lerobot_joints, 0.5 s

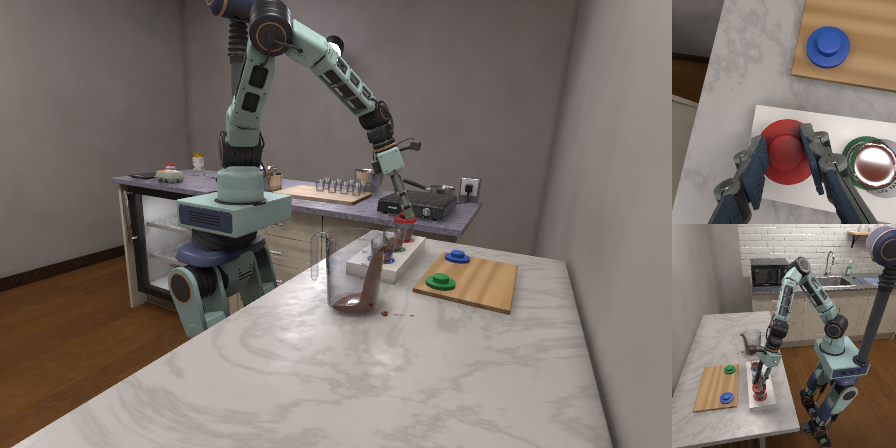R joints -140 -39 -100 125 -71 42 58, 472 198 125, 36 16 -92, 41 -91 0, 34. Torso joints 420. Base. Camera 761 -850 351, -43 87 -25, 89 45 4
{"j1.pos": -140.1, "j2.pos": -39.0, "j3.pos": -100.1, "j4.pos": 125.1, "j5.pos": -70.9, "j6.pos": 42.4, "j7.pos": 58.4, "grip.pos": 25, "t1.pos": 419.5, "forward.pos": 0.0, "left.pos": 0.0, "turn_left.pos": 0.0}

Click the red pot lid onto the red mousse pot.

{"j1.pos": -141.3, "j2.pos": -39.1, "j3.pos": -101.9, "j4.pos": 126.0, "j5.pos": -73.0, "j6.pos": 41.1, "j7.pos": 60.5, "grip.pos": 22, "t1.pos": 419.5, "forward.pos": 0.0, "left.pos": 0.1, "turn_left.pos": 0.0}
